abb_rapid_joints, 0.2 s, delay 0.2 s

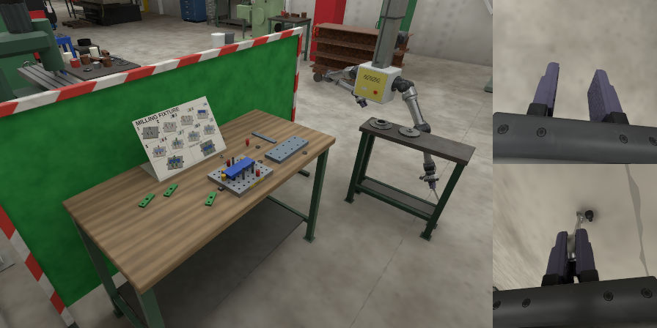R joints -16 45 -41 31 19 -24 37, -30 -723 174, -22 -56 -80, 6 81 -58, 7. L joints 23 70 -66 121 102 -35 109, 300 224 488, 0 -76 -65, -100 0 0, 36. Torso joints 23. Base. Camera -2423 -1284 1739, 50 65 -57, 79 -62 -1
T_ROB_R: MoveAbsJ [-16.3,45.0,-41.5,31.0,19.1,-24.5,37.3], vmax, fine, tool0;
T_ROB_R: g_MoveTo 7.4;
T_ROB_L: MoveAbsJ [22.7,70.4,-66.0,121.0,101.5,-35.1,109.2], vmax, fine, tool0;
T_ROB_L: g_MoveTo 36.1;
Set_torso [22.5];
Set_base [0.0,0.0,0.0];

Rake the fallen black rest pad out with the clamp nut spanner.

T_ROB_R: MoveAbsJ [-15.7,42.6,-40.6,30.7,8.9,-28.6,45.8], vmax, fine, tool0;
T_ROB_R: g_MoveTo 0.0;
T_ROB_L: MoveAbsJ [22.8,70.3,-66.1,121.0,101.3,-35.1,109.4], vmax, fine, tool0;
Set_base [0.0,0.1,0.0];
